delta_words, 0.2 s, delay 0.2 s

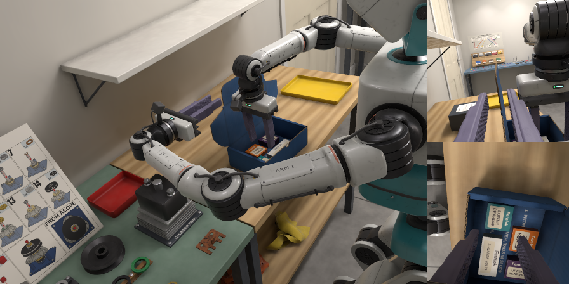R 52 657 952, 9 99 10, -73 -1 69, 59. L -79 506 961, 69 0 73, 73 -1 -69, 29. Base. Camera 761, -8 56 83, 99 15 0

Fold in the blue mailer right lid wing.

R right 64 up 18 away 71 tipnear 13 tipleft 11 close 3 L right 36 away 37 tipaway 0 close 5 B500500500
